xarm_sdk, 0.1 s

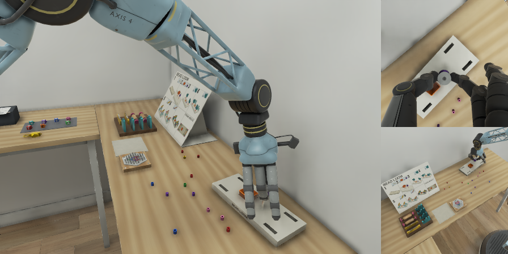R 805 -347 94, 16 -22 -96, -83 -56 -1, 24, tips 0 -25 175, 30 99 175, 0 22 177, -30 100 175. Base. Camera 283 -665 529, 56 73 -40, 80 -61 2
arm.set_servo_cartesian([805.1, -346.8, 94.2, -179.4, -15.5, -55.8])
arm.set_gripper_position(133)
arm.move_thumb(0.0, -25.4, 175.3)
arm.move_index(30.3, 99.3, 174.9)
arm.move_middle(0.0, 21.7, 177.5)
arm.move_ring(-30.3, 99.6, 174.8)
base.move(0.0, 0.0, 0.0)

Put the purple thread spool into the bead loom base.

arm.set_servo_cartesian([805.8, -346.3, 88.0, -179.8, -16.1, -55.2])
arm.set_gripper_position(51)
arm.move_thumb(0.0, -14.3, 171.8)
arm.move_index(30.3, 99.1, 175.0)
arm.move_middle(0.0, 4.3, 171.1)
arm.move_ring(-30.3, 99.4, 174.9)
base.move(-0.1, 0.0, 0.0)
